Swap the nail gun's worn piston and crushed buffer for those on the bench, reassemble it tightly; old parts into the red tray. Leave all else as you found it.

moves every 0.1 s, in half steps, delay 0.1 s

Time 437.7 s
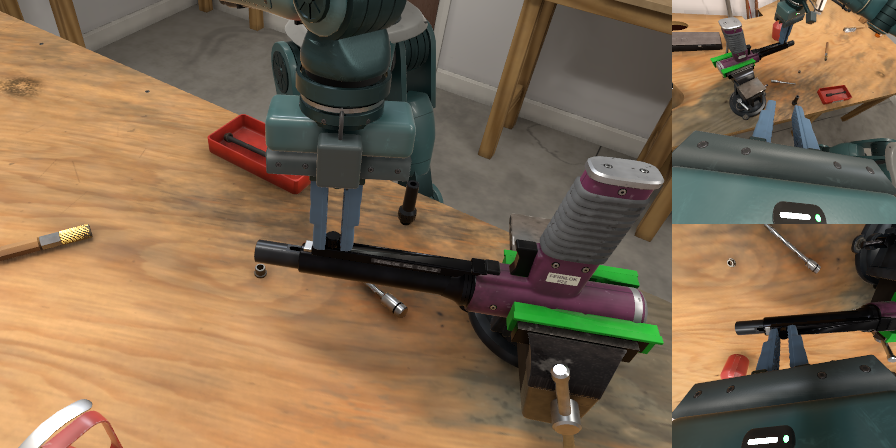C545 R508589332500599487595496470013e461549398 L589551391428553455447500585025e640560478

R498500499501608485500
R500500500501608485500
R500500500500608487500
R500500500500608487500
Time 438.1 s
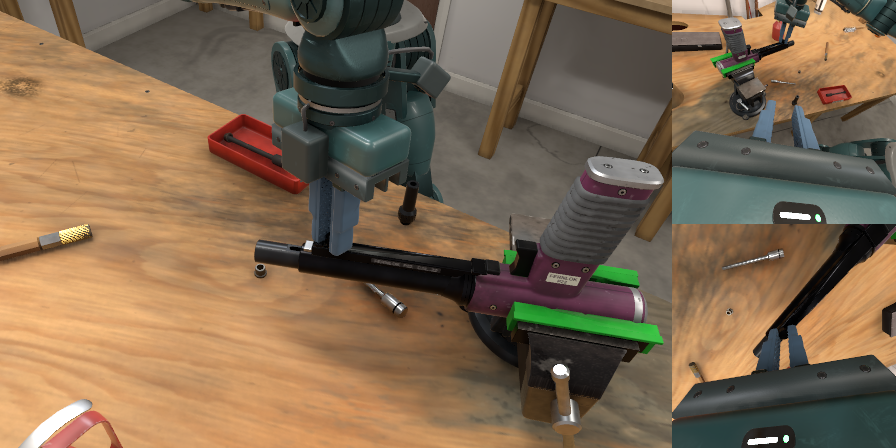C545 R507589332501599487553488416013e461550398 L589551391428553455447500585025e640560478

R501500498501608485500e506514500
R501500498501608485500
R501500498501608485500
R501500498500608487500
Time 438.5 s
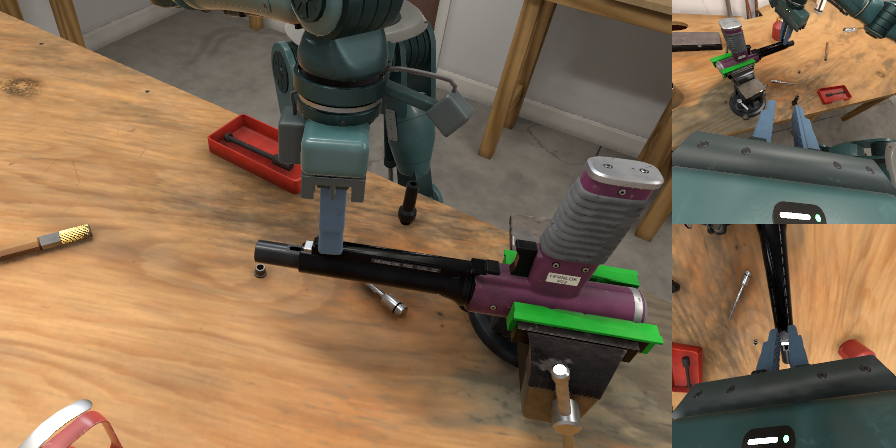C545 R507589332500599487476487404013e462552398 L589551391428553455447500585025e640560478

R501500496500608487500
R501500496499608485500
R499500496499608485500
R499500496498608487500
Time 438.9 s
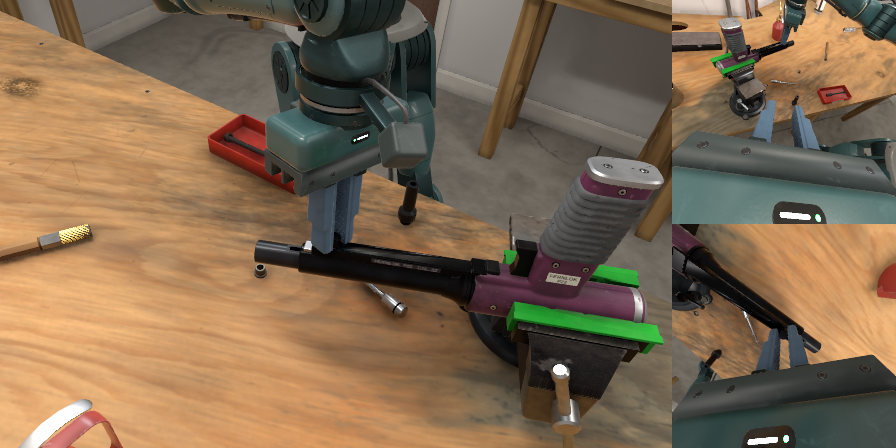C545 R508589333501599487413494450013e463554398 L589551391428553455447500585025e640560478

R499500496498608487500
R499500496498608487500
R498500495500608487500
R498500495500608487500
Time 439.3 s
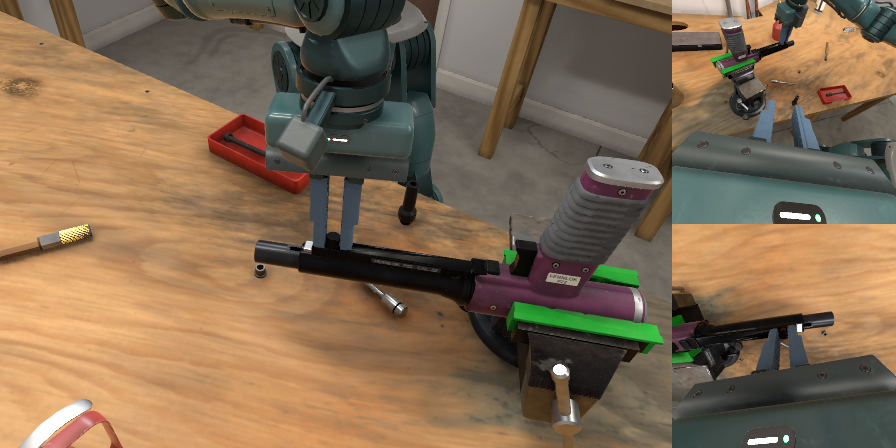C545 R508589333500599487404504527013e464556398 L589551391428553455447500585025e640560478

R498500495498608487500
R498500495498608487500
R495500496500608487500
R495500496500608487500
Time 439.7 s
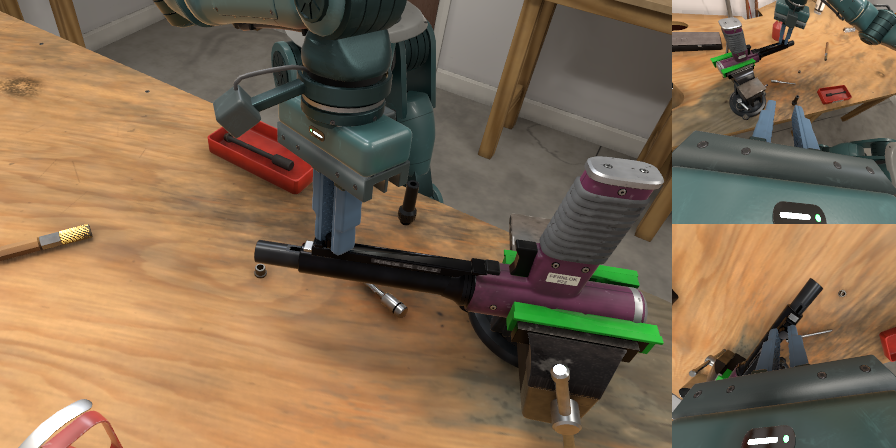C545 R508589332501599487462513592013e465557398 L589551391428553455447500585025e640560478

R495500496500608487500
R494500498500602487500
R496502499501566492500
hold
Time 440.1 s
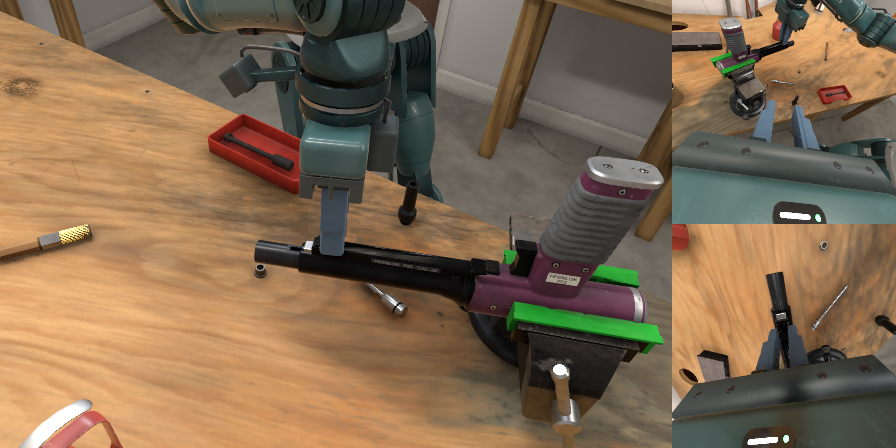C545 R508589332501599487528513595013e466559398 L589551391428553455447500585025e640560478

hold
hold
R499500497501518498500e508508501
R501500498499532496500
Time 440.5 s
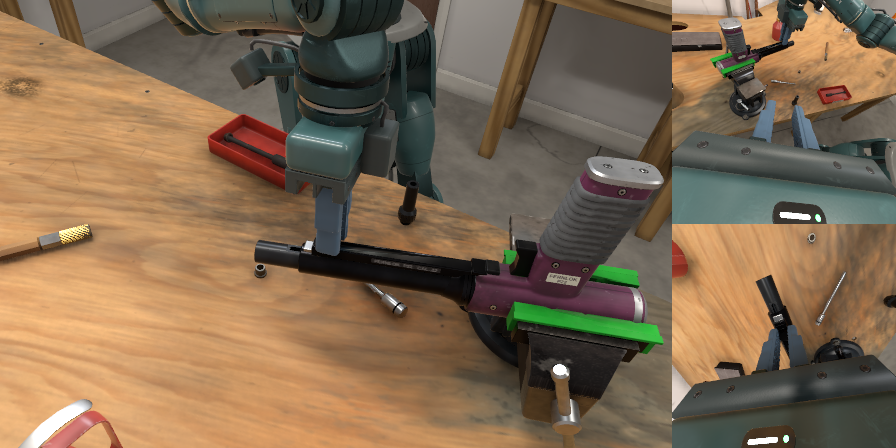C545 R507589332501599487531512594013e466560398 L589551391428553455447500585025e640560478

R501500498499524497500
hold
R501500498500502500500
hold
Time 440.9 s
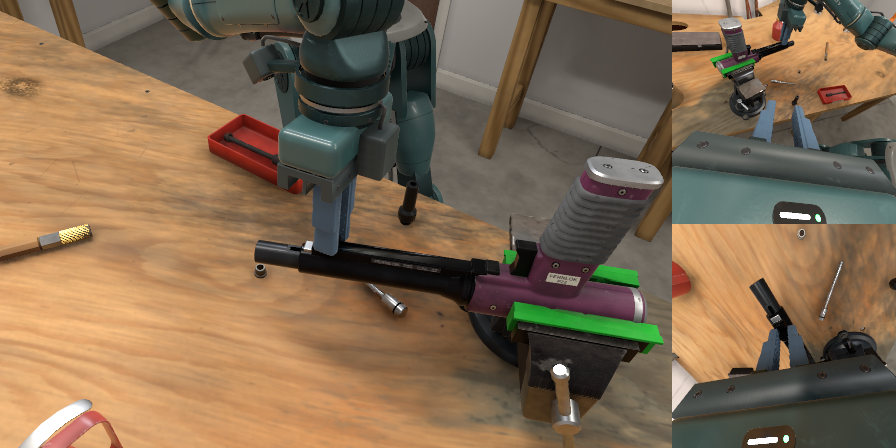C545 R507589332500599486544512589013e467561398 L589551391428553455447500585025e640560478

R501500498500500500511
hold
R501500498
hold
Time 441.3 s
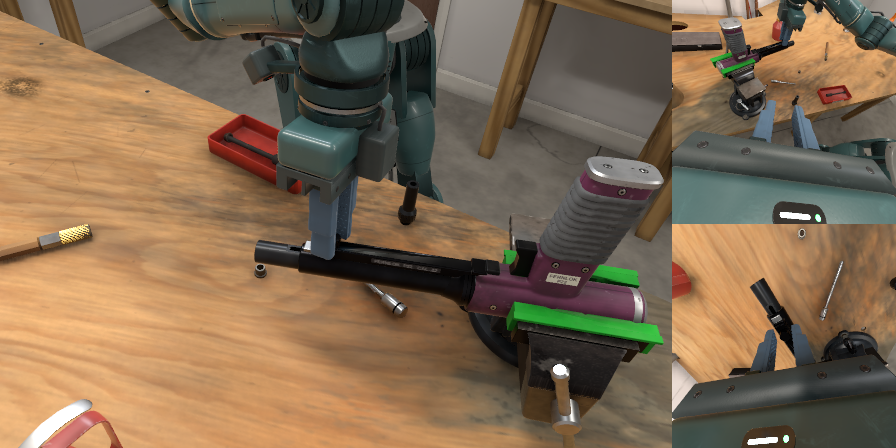C545 R507589332500599487544512589024e467560398 L589551391428553455447500585025e640560478

R502496501
R501478504
R502460507497492501503
R503462510490464505500
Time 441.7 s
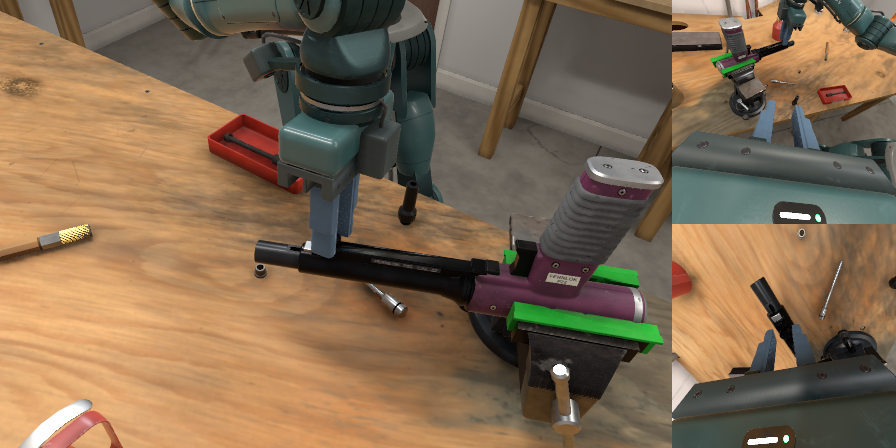C545 R508584333500599486542513590027e467559398 L589551391428553455447500585025e640560478

R503478514484432509503
R505496517480412514500
R508508518477406517503
R510516519478404520500
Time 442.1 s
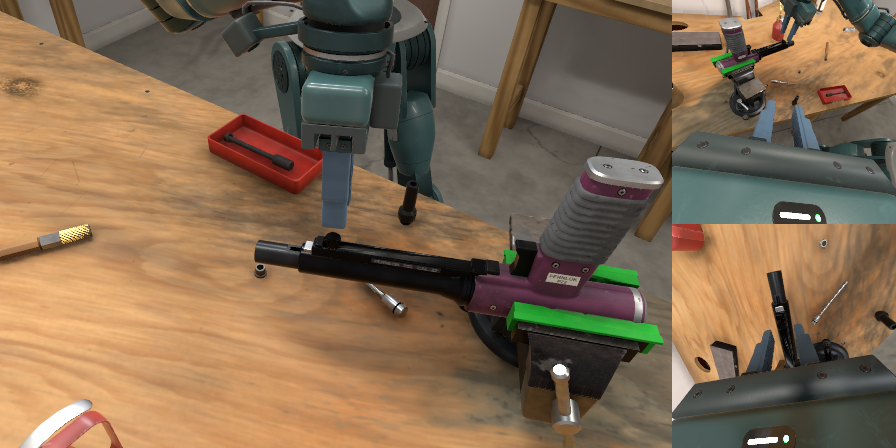C545 R509582336502597474493526596033e458560400 L589551391428553455447500585025e640560478

R511520521480402520500
R510526525479404522500
R511534527479404524505
R513542530478402526500
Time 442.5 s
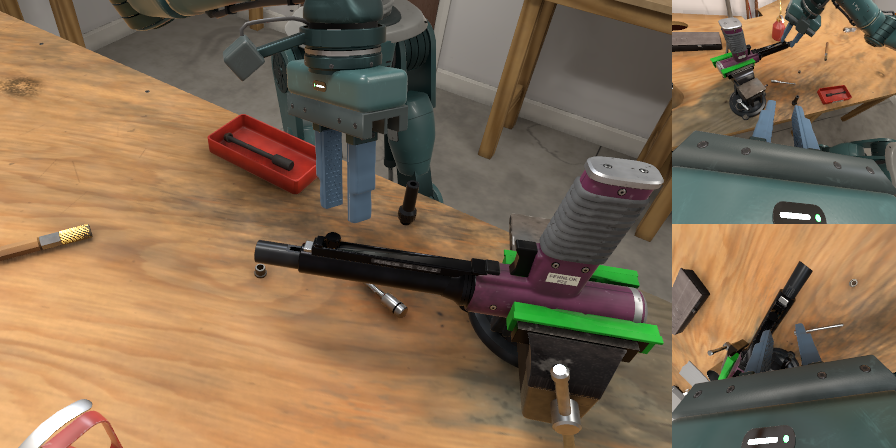C545 R511587341510592463429532562037e448561405 L589551391428553455447500585025e640560478

R514548533478402526503
R515556535478402526500
R516560538479404524500
R515564540479406524500
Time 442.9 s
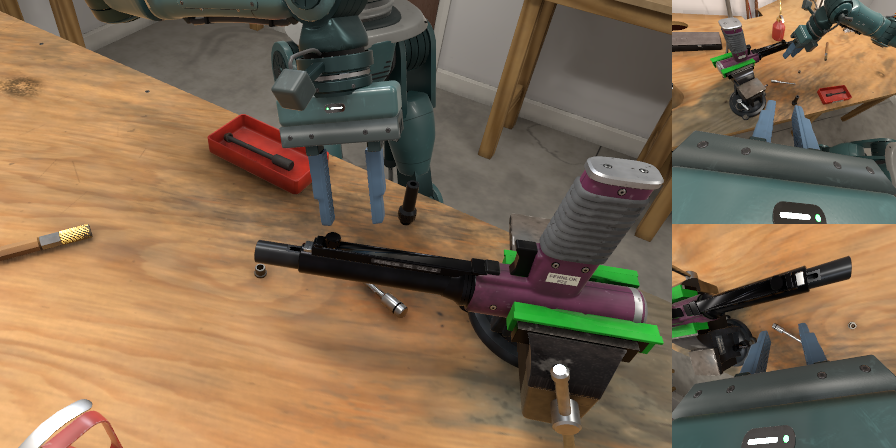C545 R514598348521589459402520493041e439562411 L589551391428553455447500585025e640560478

R514562539479414522504
R509552533483430517500
R506538524488450510500
R504520512494472504500
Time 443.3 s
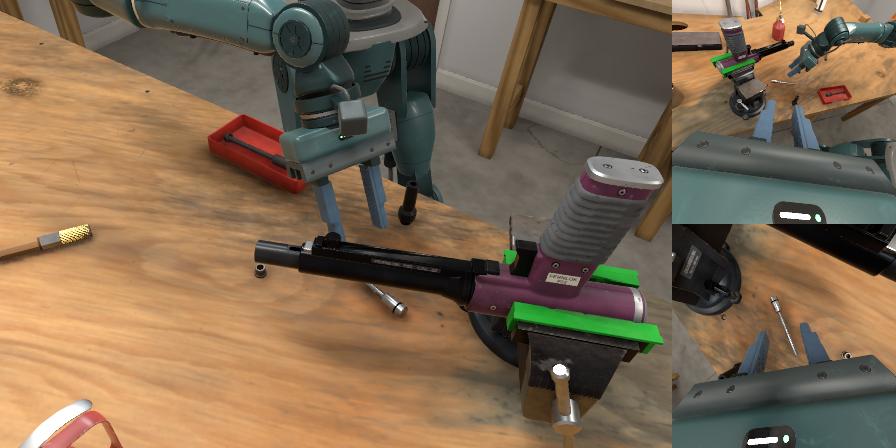C545 R517610356531587462421502439045e434563415 L589551391428553455447500585025e640560478

hold
R500500500500500500500
hold
hold
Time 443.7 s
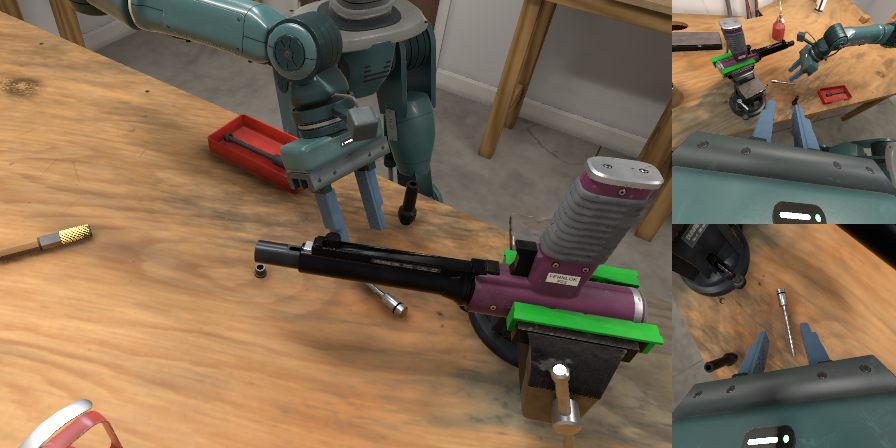C545 R517612357533587463426500433045e433563415 L589551391428553455447500585025e640560478

R505518491500498500490
R511536481500498500479
R518550475500496500500
R518552473500496500492
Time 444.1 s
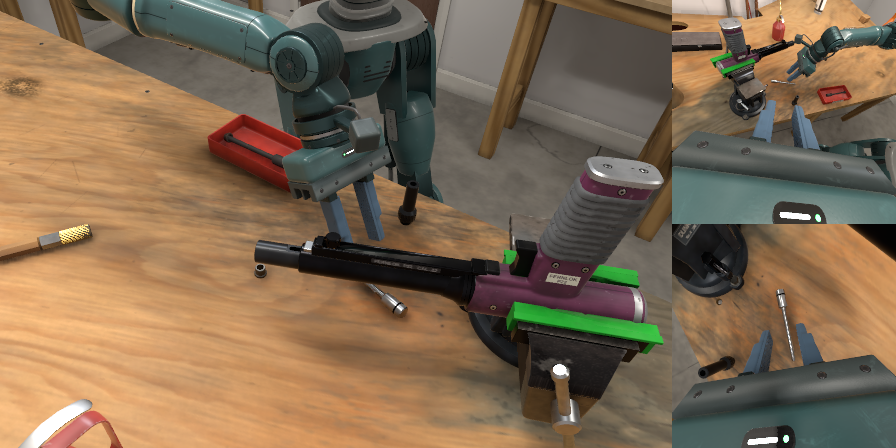C545 R519618354534587464427500432024e437566414 L589551391428553455447500585025e640560478

R516546478
R512534485
R507516492
hold
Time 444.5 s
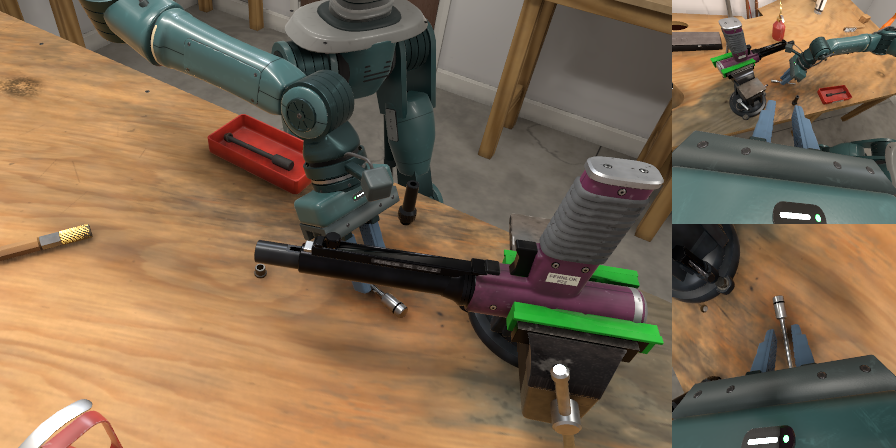C545 R522626350535587464428500431022e441570412 L589551391428553455447500585025e640560478

R500500500
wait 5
R500502500
R500504500
hold
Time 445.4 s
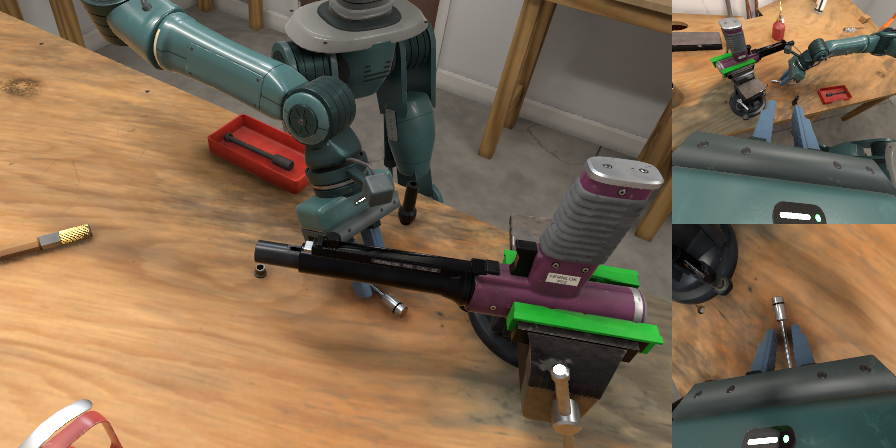C545 R522626350535587464428500431022e441571412 L589551391428553455447500585025e640560478

R500502500
R500502500500500500478
hold
hold
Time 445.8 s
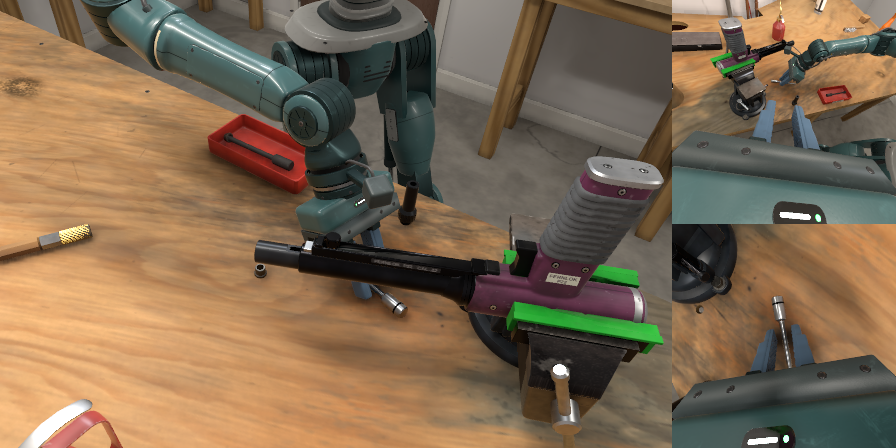C545 R522626350535587464428500431014e441571412 L589551391428553455447500585025e640560478

hold
hold
hold
R500502500
R500504500
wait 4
R499484502
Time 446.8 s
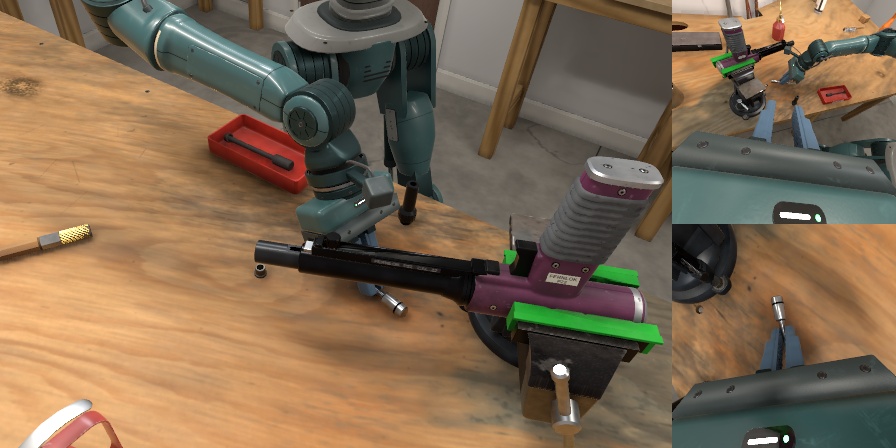C545 R522627350535587464428500431007e441571412 L589551391428553455447500585025e640560478

R497462503
R495436502
R492426504499498502500
R478420501501494504500
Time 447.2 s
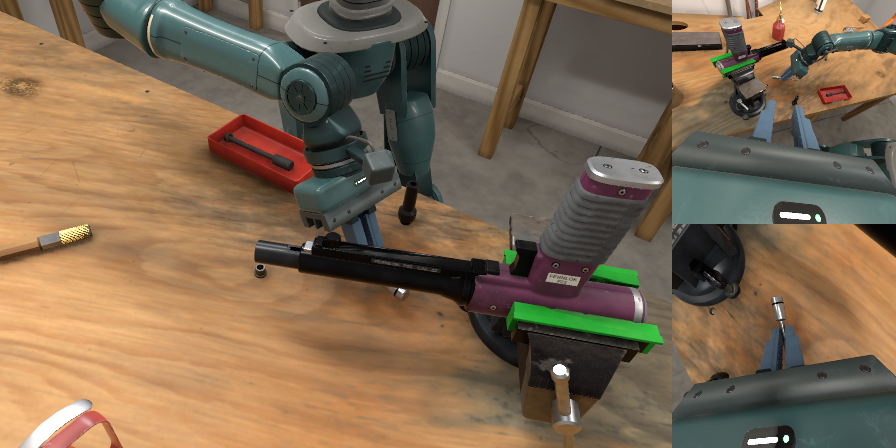C545 R521615351534587464428499431007e439567412 L589551391428553455447500585025e640560478

R465418496501490504500
R449418488502484507500
R438422484500480511500
R430428481498478510500
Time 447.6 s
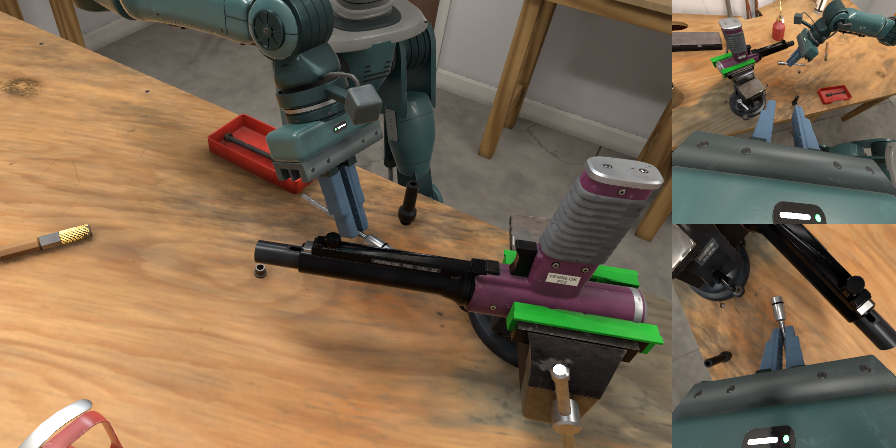C545 R511598349533589468436496423007e434559413 L589551391428553455447500585025e640560478

R426434482498476510500
R419442482497474509500
R414456479495472509500
R406478477492468505500
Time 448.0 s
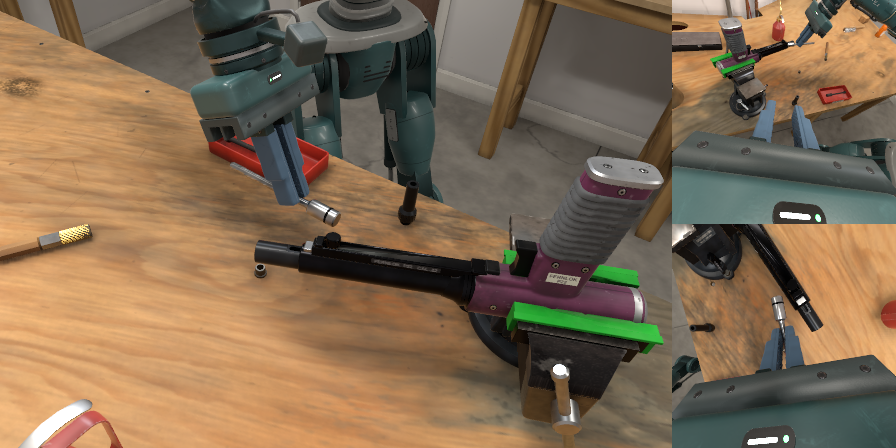C545 R494586345532590472452490413007e429553417 L589551391428553455447500585025e640560478

R403500475490466505500
R406524477487468506500
R414540479485468505500
R435548481484472503500
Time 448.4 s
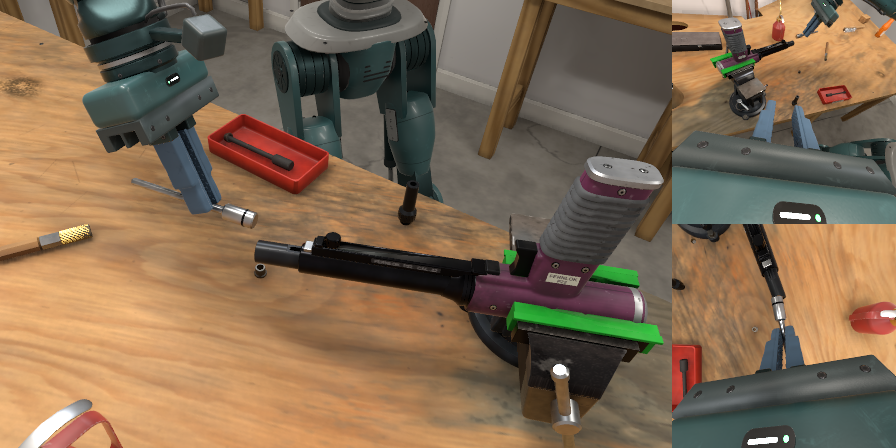C545 R474590340536589473475481405007e423549423 L589551391428553455447500585025e640560478

R459544479487478502500
R497526486491486501500
R522508491
R522500497
